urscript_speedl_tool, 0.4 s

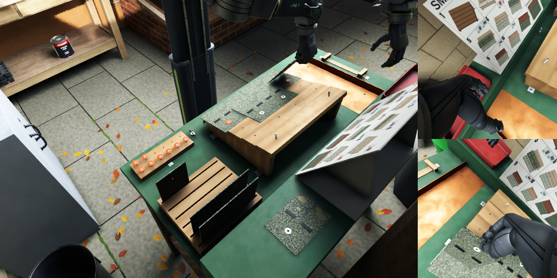R 282 605 879, -32 86 39, 55 51 -67, 0, tips 12 33 104, 19 42 105, 6 43 104, -8 35 48, -18 34 43. L 544 589 835, -22 94 26, -32 -32 89, 60, tips 12 -3 105, 18 -75 105, 3 -76 105, -10 -76 102, -23 -76 91. Base. Camera 1625, -6 76 65, 100 8 0

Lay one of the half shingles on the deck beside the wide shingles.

speedl(in_tool([0.000, 0.011, 0.002, -0.02, 0.02, 0.03]), a=5) # right
rq_move(255) # right
set_thumb([0.000, 0.000, 0.000]) # right
set_index([0.000, 0.000, 0.000]) # right
set_middle([0.001, 0.002, 0.004]) # right
set_ring([0.000, 0.000, 0.000]) # right
set_little([-0.001, 0.002, 0.000]) # right
speedl(in_tool([0.000, 0.000, 0.000, 0.00, 0.00, 0.00]), a=5) # left
rq_move(65) # left
set_thumb([0.000, 0.000, 0.000]) # left
set_index([0.000, 0.000, 0.000]) # left
set_middle([0.000, 0.000, 0.000]) # left
set_ring([0.000, 0.000, 0.000]) # left
set_little([0.000, 0.000, 0.000]) # left
set_base([0.000, 0.000, 0.000])
